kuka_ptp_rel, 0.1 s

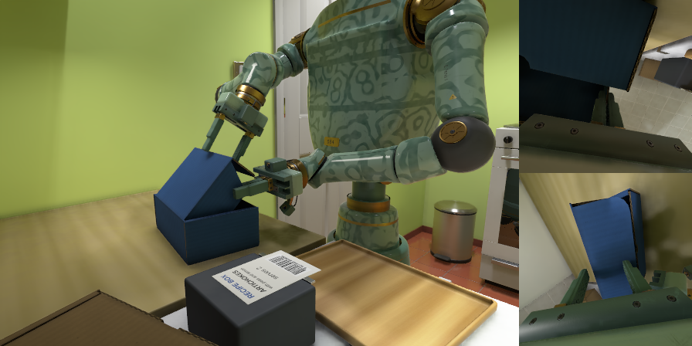R joints 66 9 -77 102 70 -121 31, 483 26 180, 54 2 -84, -84 -2 -54, 62. L joints 34 29 -81 104 -25 -94 129, 491 122 116, 99 8 -10, -9 100 -3, 2. Torso joints 358. Base. Camera 743 676 279, -47 -86 -20, -88 48 -3

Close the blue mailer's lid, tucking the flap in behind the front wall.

R: PTP_REL {A1 0.49, A2 -0.06, A3 0.32, A4 1.34, A5 1.98, A6 -2.28, A7 1.88}
R: GRIP(61.9)
L: GRIP(0.0)
